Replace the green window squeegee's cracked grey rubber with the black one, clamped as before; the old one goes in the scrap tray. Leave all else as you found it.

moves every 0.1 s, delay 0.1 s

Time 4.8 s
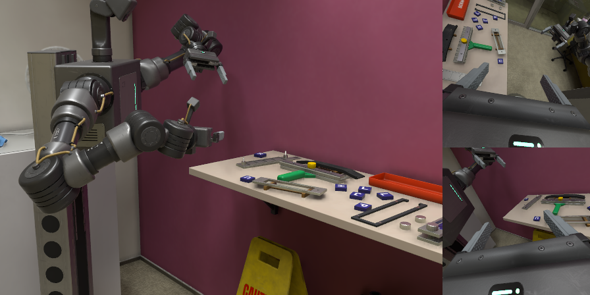C512 R489564593524513596597503475110e409578519 L493537683531560426414484452110e488512791

hold
B499500497
B498500490
B497500479
R499500499 B495500468
B493500458
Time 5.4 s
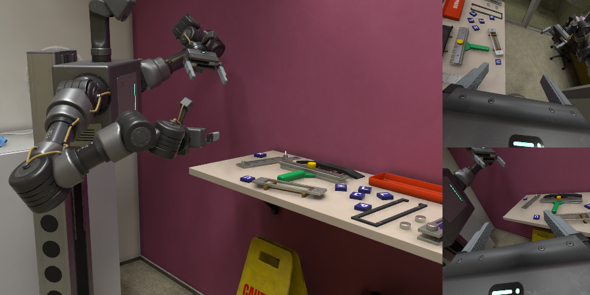C512 R483564588529513595595503470110e399578518 L492537677526560424411484457110e493512786

B491500449
R498499499 L499499499 B489501441
B488501434
B488501430
B487501426
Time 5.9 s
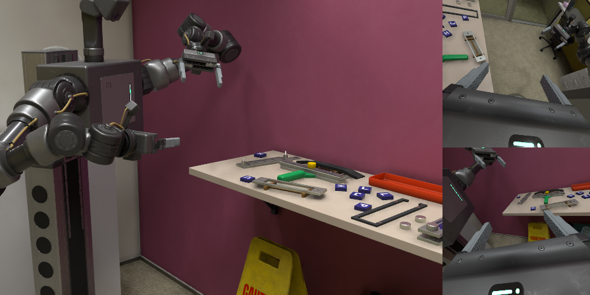C512 R455564571550513586586503449110e359577522 L485537656509560420404484478110e510512761

L500501500 B486501421
L499500500 B486501420
B486501420
B486501422
B487501425
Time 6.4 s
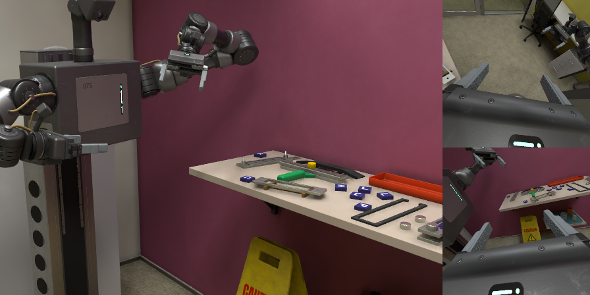C512 R411564559575513565565503424110e308578541 L467537629483560422402484510110e524512725

B487501428
B488501433
B489501440
L500500501 B491501449
B493501457
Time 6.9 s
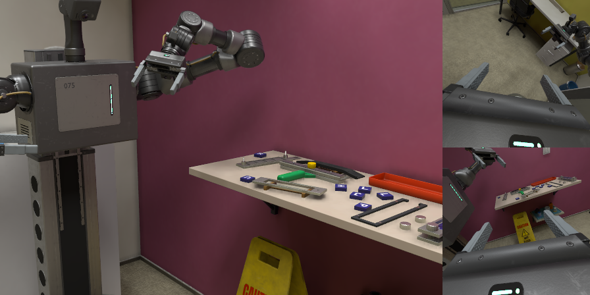C512 R379564559588513546546503411110e273578566 L449537615465560428407484532110e526512693

R502500500 L502500501 B495500467
R502500500 B496500476
B497500487
R501500501 L501500501 B500500496
B506500501
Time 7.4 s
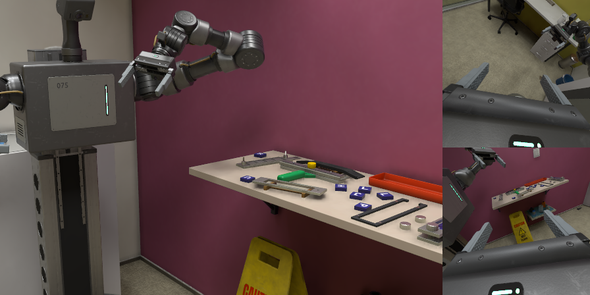C512 R371564560590513541541502409110e264578576 L444537612461560430409484537110e526512684

B514500503
B522500504
B530500504
B537500505
R501500499 B543501507
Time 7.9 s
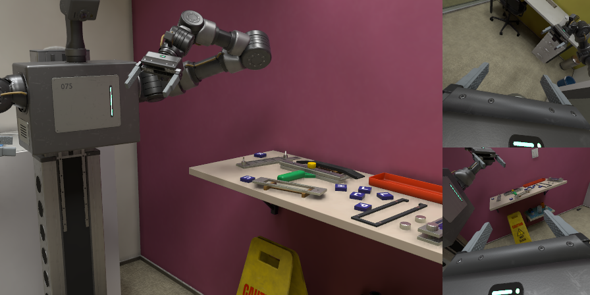C512 R380564550590513542542502409110e273578563 L452537603462560429408484536110e533512675

B549501508
B554501507
B559500507
B563501509
B567501511
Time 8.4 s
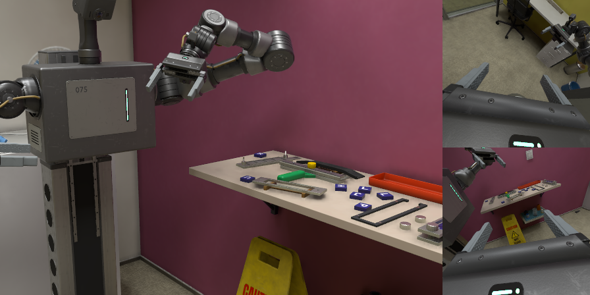C512 R402564525588513545545503411110e294578535 L472537581464560428407484533110e550512656

B570501512
B571501510
B572501511
B572501511
B571501511
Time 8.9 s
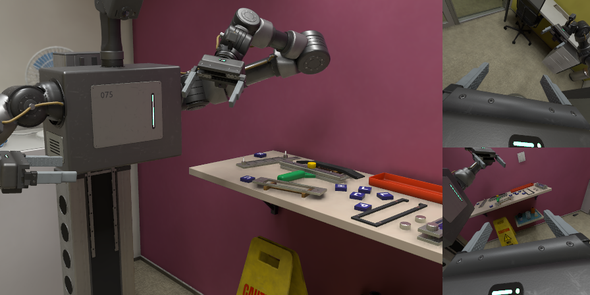C512 R431564495586513549549503413110e323578500 L499537554468560427406484529110e573512633

B570501511
B567501510
B563501510
B560501509
B555500508
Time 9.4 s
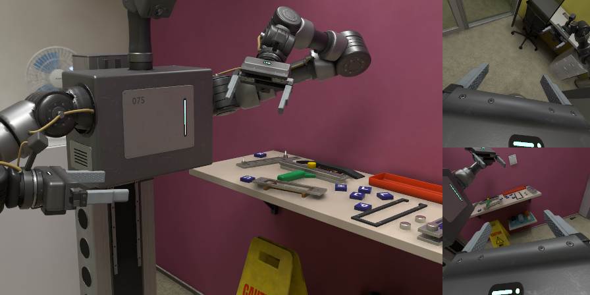C512 R460564468584513553553503415110e351578469 L525537530471560425404484525110e596512612

B549500507
B542500508
B536500507
B529500505
B523500504
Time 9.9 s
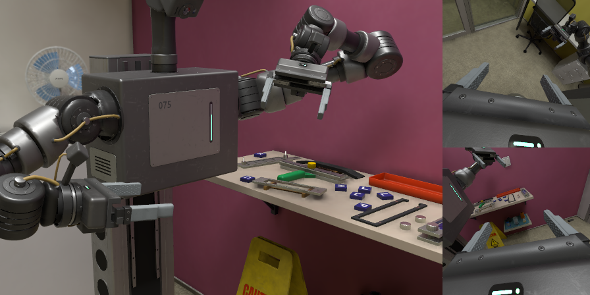C512 R478564452583513555555503417110e368578451 L542537514472560425404484522110e610512599

B514500503
B506500502
B501500504
B500500510
B500500517
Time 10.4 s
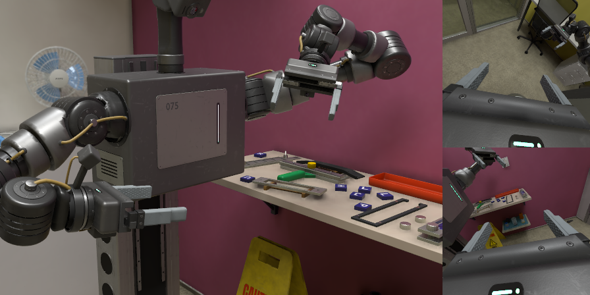C512 R481564450582513556556502417110e372578447 L544537514473560424404484521110e612512598

B500500524
R502500500 Le499496504 B500500531
B500500537
B500500543
L500500501 B500500549
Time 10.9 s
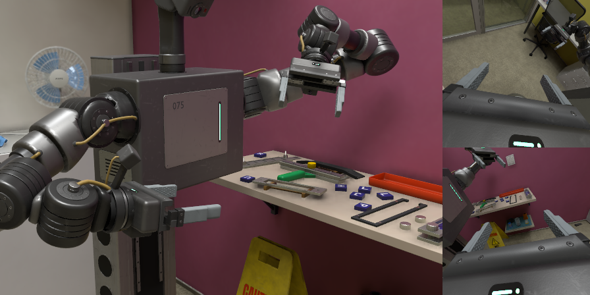C512 R496564453575513565565502424110e388577437 L551537524483560422402484510110e608511616

R501500500 Le498497504 B500500555
L501500501 B500500560
B500500565
R500500501 B500500569
Le498497502 B501500573
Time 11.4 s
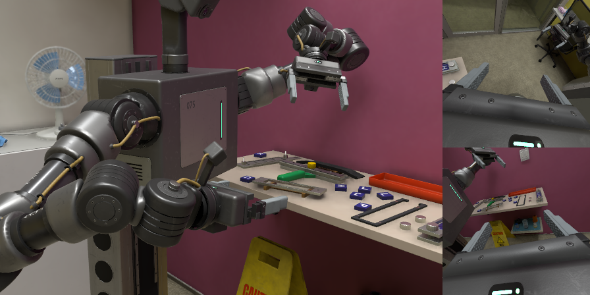C512 R523564464558513581581503441110e422578423 L560537545501560420402484487110e593510649

R501500500 B501500577
B500500579
B500500582
B500500582
B500500584
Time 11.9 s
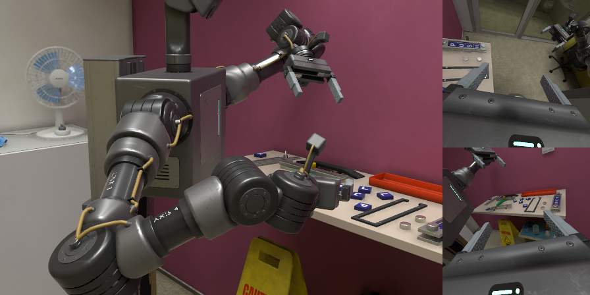C512 R555564489528513595596503471110e468578417 L564537578527560424412484456110e564509685

L500500500 B500500585
B501500584
B500500584
B500500583
B500500581
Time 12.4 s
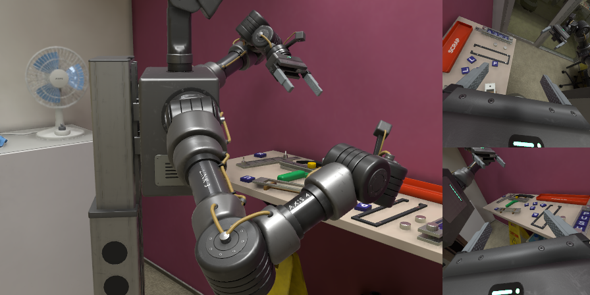C512 R577564522497513599600503502110e517578426 L557537609549560437430484430110e524510711

B501500579
B500500576
B500500572
B500500567
B500500564
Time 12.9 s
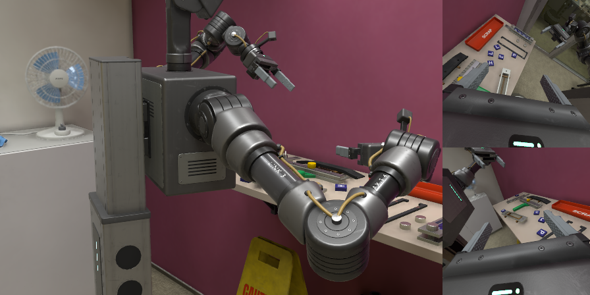C512 R586564551473513595596503527110e555578446 L545537631563560451449484415110e484510722

B500500559
B501500552
R500500499 L500500499 B501500547
R500500499 Le504502500 B500500540
B500500535
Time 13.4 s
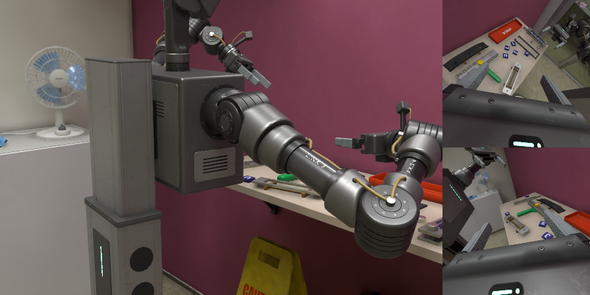C512 R588564575455513588589503545110e578578466 L533537645572560464467484407110e456510723

L500500499 B500500528
Le504503500 B500500521
B500500513
R500500498 L501500499e507506501 B500500506
hold
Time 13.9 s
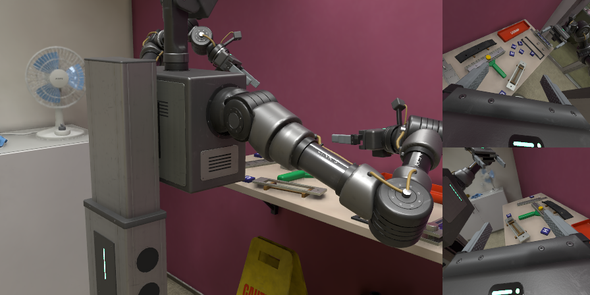C512 R588564583449513585586503551110e585578474 L528537650574559469473484405110e447511722

R500500499
hold
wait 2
R500500501
R501501502
R502501505500500501500
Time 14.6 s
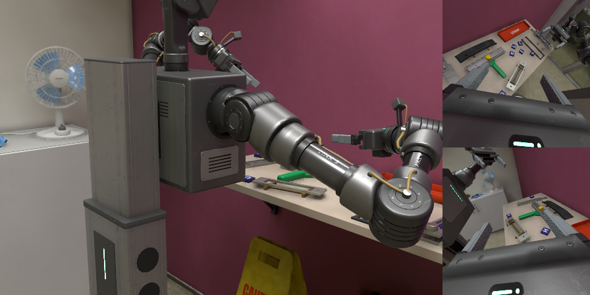C512 R588564583449513585586503551110e585578474 L528537649574560469473484405110e448512722

R502502508500499502500
R502503512
R503504515501498501500
R503504517501498502500
R503505520500498502500
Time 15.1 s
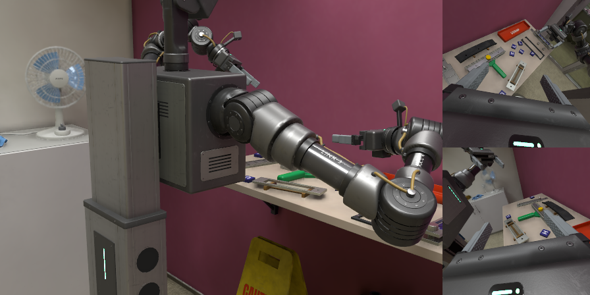C512 R589566589447511584585505553110e589579480 L528537649574560469473484405110e448512722

R502505523499498502500
R502506526498497501500e517500525
R500506529498496500500e518496526
R500506531497496499500e519493528
R499507531496496499500e519491530
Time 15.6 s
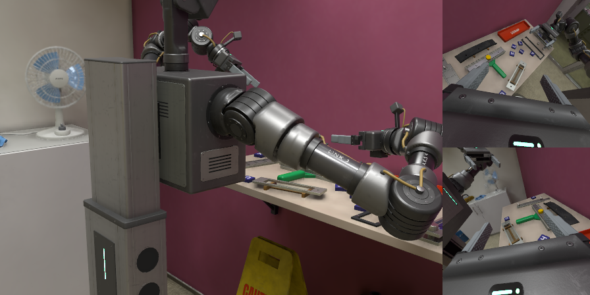C512 R590569603441512580581507558110e597579494 L528537649574560469473484405110e448512722

R498507531495496498500e519488531
R497507531495495496500e519484531
R497508531494495495500e519480532
R498509529493496494500e518476530
R500508526492497493500e516474529
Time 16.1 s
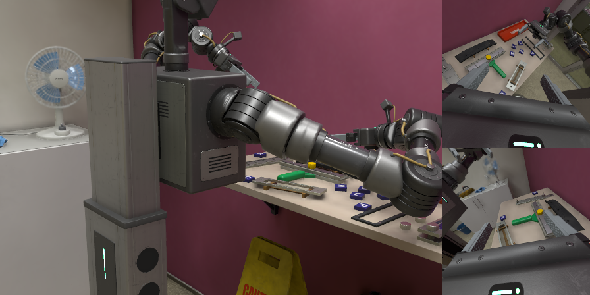C512 R589573619436524573576508564110e607571510 L528537649574560469473484405110e448512722

R502508524492497491500e514471528
R504508521491498490500e512469526
R506508518491499490500e510469523
R509507515492500490500e509468520
R511506511492500490500e507468518
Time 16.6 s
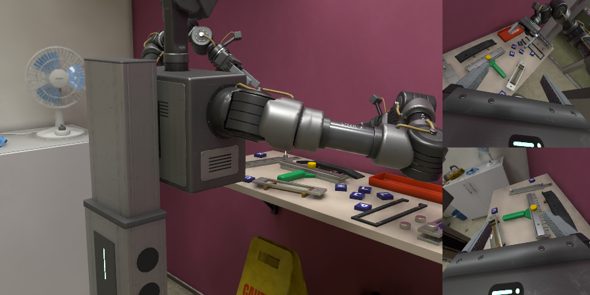C512 R590577629438542566575506566110e613556523 L528537649574560469473484405110e448512722

R512505508492500490500e504468516
R513504506493501491500e503472513
R513502504494501492500e501475510
R512502503495501493500e501480509
R510500502496501494500e500482507
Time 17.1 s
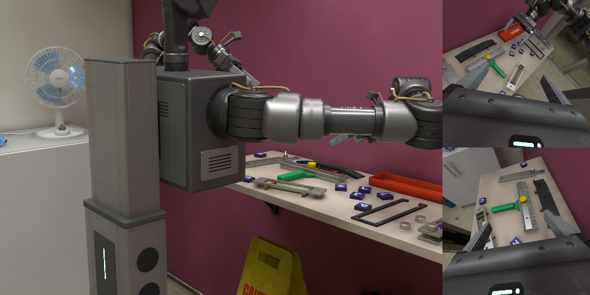C512 R597579632447559561576502565110e615542529 L528537649574560469473484405110e448512722

R508500501497501495500e501486504
R505501499498501496500e500492501
hold
hold
hold
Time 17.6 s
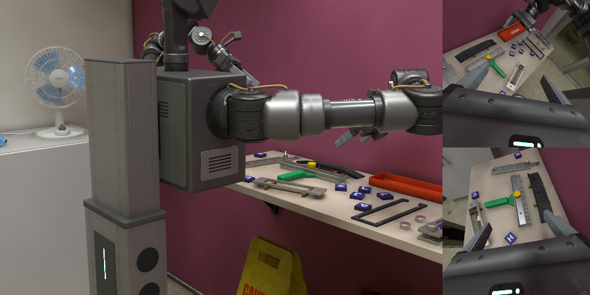C512 R600579633452564559577500563110e614538530 L528537649574560469473484405110e448512722

R499503502500500500460 L505505501505503501460
R497507504500500500460 L511512503512506501460
R494513507500500500460 L519521505519510503460
R493516508500500501460 L524526507524513504460e530488489
R492518509500500501460 L529532508528517506460e532483486
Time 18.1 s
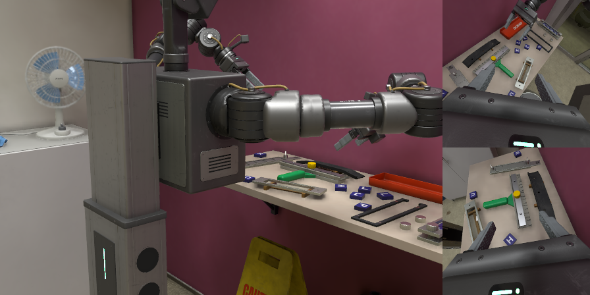C512 R597585636451564559577501564070e615541532 L536546652567571476458509410063e458510720

R492516509501500500460 L531534509530521507470e535480481
R493513507501500500473 L532536509529524509500e538481478
R496509504 L533537510528526510500e541485475
R498505502500500500500 L533537510526528512500e544492474
R499503501 L532537509523530513500e543490470
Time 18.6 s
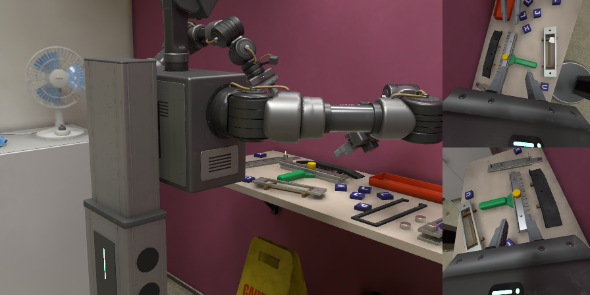C512 R595590638451564559577500564036e615545534 L551563656547587489424534444040e478503709

L532536509520531514500e543491467
L532534509518532514500
L532535508515533515500
L531535508512534516500
L529532507508532516500e543506452
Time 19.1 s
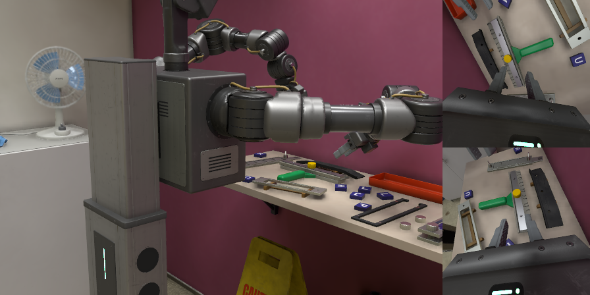C512 R595590638451564559577500564036e615545535 L569583661515599498402515510040e501503690

L525527506505528514500e538504449
R499499500 L519519505504522510500
L513513503502515507500
L507508502501508504500
L503504502500504501500
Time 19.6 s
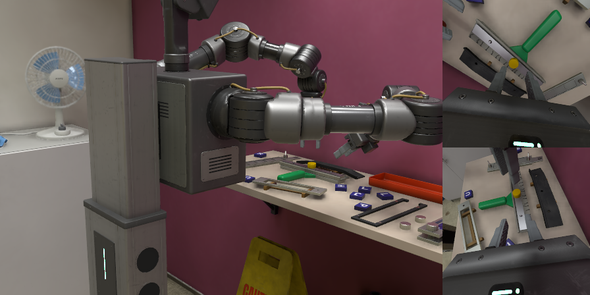C512 R595590638451564559577500564036e615545535 L576591663500600500408500538040e515506671

L501501501
hold
hold
hold
hold
hold
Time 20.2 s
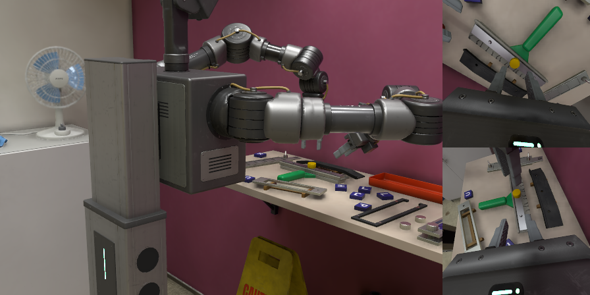C512 R595590638451564559577500564036e615545535 L577591663500600500408500539040e515506671

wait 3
R499510502 L501511500
R498522505 L502522499
R498532507 L502530499500500501500
R499534507 L503530500
R499529504 L501526500
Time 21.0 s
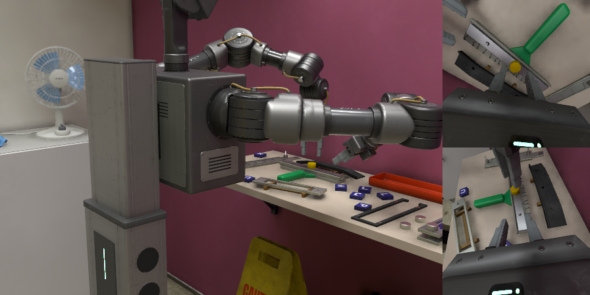C512 R594601641451564559577500564036e614551537 L578601663500600500408500539040e518513671

R499521501 L500518499
R499513500500500499500 L499509500
R499508500 L500504499
R500505500 L500501500
hold
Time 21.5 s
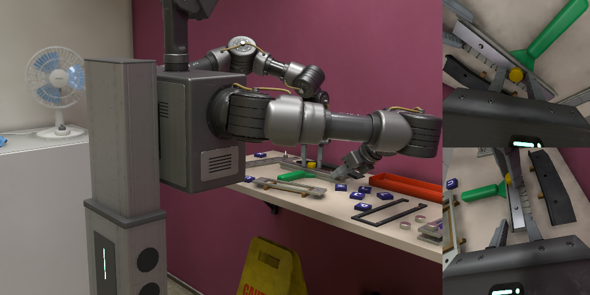C512 R594607641451564560577499564036e614554538 L578607663500600500408500539040e519516672

hold
hold
R500503500499500500494 L500500500500500500460
hold
hold
hold
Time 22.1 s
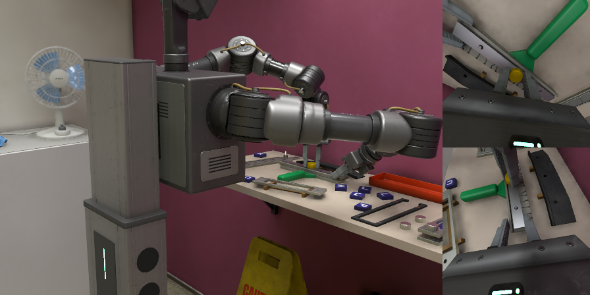C512 R594607641451564560577499564031e614554538 L578607662500600500408500539026e518516672

R500503499 L500500501500496500500
R500502499 L500500501501477500500
L500500501501456500500
L500500501500444500500
L500500501500441500500e502509503
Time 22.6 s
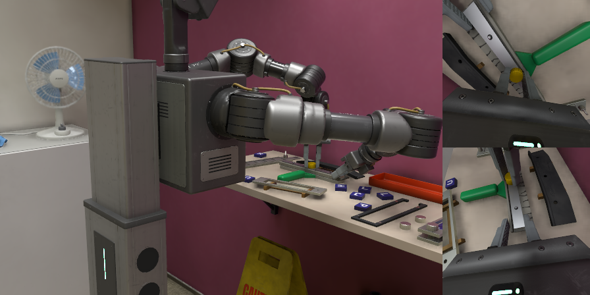C512 R594607641451564560577499564030e614554538 L578607663500600500400500490026e519520673

L500500500500440501500e501503500
L500500500500440501500e501500498
L500500499500441501500
L499500499501442501500e500501499
L500500500500441501500e500499499
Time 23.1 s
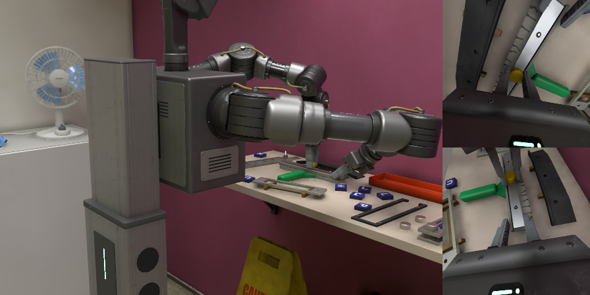C512 R594607641452564559577499564030e614554538 L578606663500600500468499405026e519521674

L500500500500440500500e500498500
L500500500500440501500e500500500
L500500500500441501500e500499499
L500500499500441500500e501500499
L500500499500442500500e500501501
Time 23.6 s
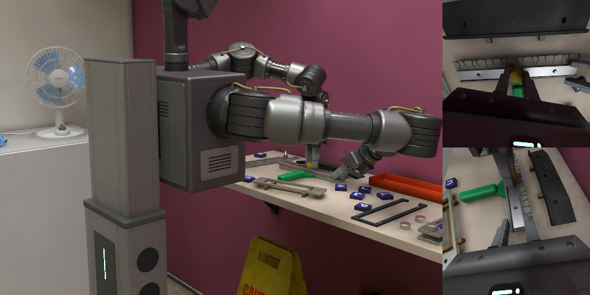C512 R594607641452564560577499564030e614554538 L578606663500600500558500418026e519521674

L500500499500440500500e501502500
L501500500500441500500e500498499
L501500500500441500500e500498499
L501500500500441500500e500500500
L501500499500440500500e500503501
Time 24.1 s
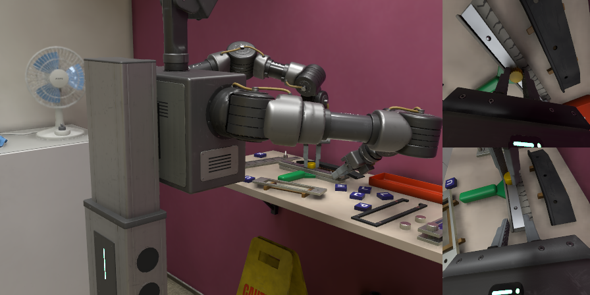C512 R594607641452564560577499564030e614554538 L577606663500600500598500519026e519520674

L501500499500441500500e500499499
L501500500500440500500e500499499
L501500500500440500500e500500500
L501500500500440500500e500501500
L501500500500441500500e500499499
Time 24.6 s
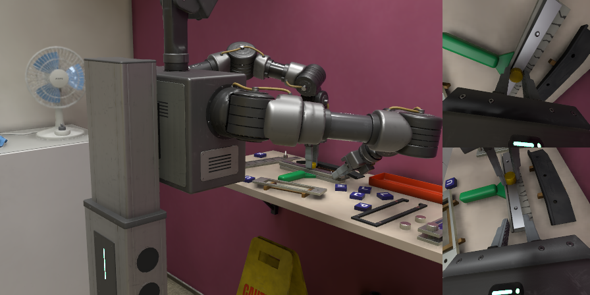C512 R594607641452564560577499564030e614554538 L577606662500600500533500594026e519521674

L501500500500442500500e500499499
L501500500500440500500e501503500
L501500500500440500500
L500500501500445500500e501507502
L500500501500464500500
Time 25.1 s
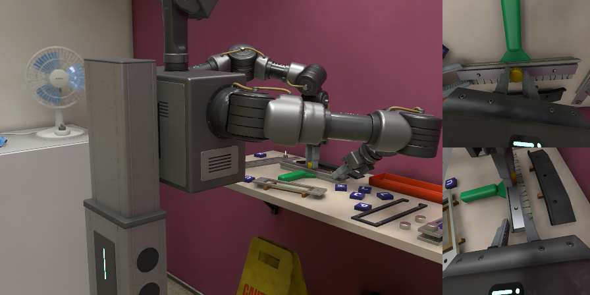C512 R594607641452564560577499564030e614554538 L578606662500600500445500583026e519523674

hold
hold
hold
L500500500500500500510
L500500500500500500508
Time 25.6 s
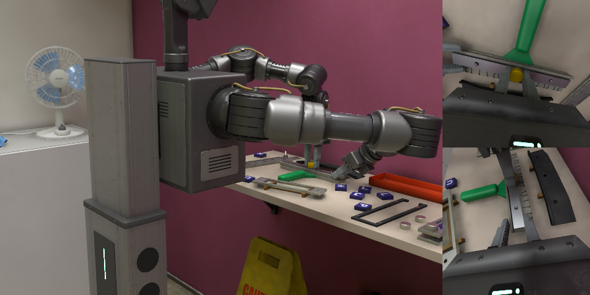C512 R594607641452564560577499564030e614554538 L578606662500600500434500575035e519523674

hold
hold
L500500500500513500500
L500500500500535500500
L500500500500551500500
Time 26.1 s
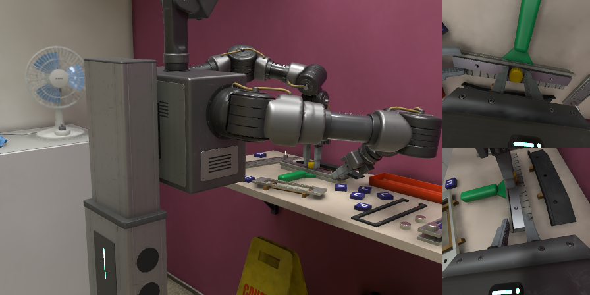C512 R594607641452564560577499564030e614554538 L578606663500600500460500592034e519522674

L500500500500558500500e498484495
L500499500500559500500
L500499500500559500500
L500500500499559500500
L500500500499560500500
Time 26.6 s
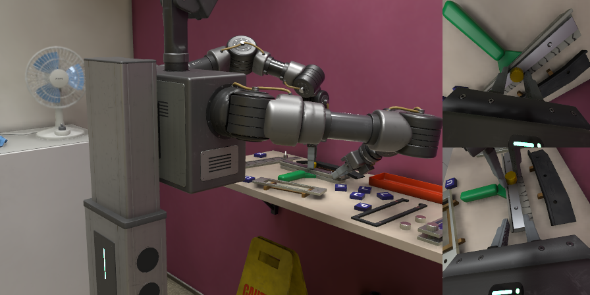C512 R594607641452564560577499564030e614554538 L578606662500600500550500587034e518515671

L500500500500559500500e499496498
L500500500500559499500e500501501
L500500500500559500500e500503502
L500500501500560500500
L500500500500559500500e500501500
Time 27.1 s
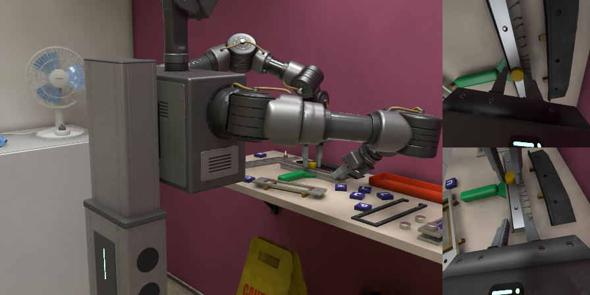C512 R594607641452564560577499564030e614554538 L578606662500600499600500500034e518514671

L500500500500559500500e500501500
L500500500499559500500e500500500
L500500501500559500500e500499499
L500500500500559500500e500501500
L500500500500558500500e500501500
